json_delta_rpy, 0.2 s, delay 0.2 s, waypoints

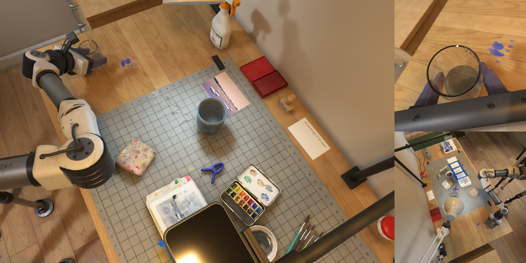R 694 305 29, 68 38 -63, 48 -88 0, 63. Camera 665 -366 798, 24 32 -92, 87 -49 5

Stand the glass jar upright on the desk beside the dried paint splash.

{"arm": {"position": {"x": -0.3, "y": -1.0, "z": -1.0}, "rotation": {"roll": -0.1, "pitch": 0.1, "yaw": -0.1}, "grip": 0.94}}
